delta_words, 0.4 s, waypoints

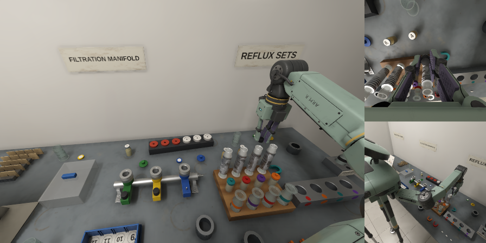R 312 354 425, 0 100 0, 100 0 -1, 19. Base. Camera 1353, 0 55 83, 100 0 0

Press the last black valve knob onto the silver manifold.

R right 0 close 19 B500513500
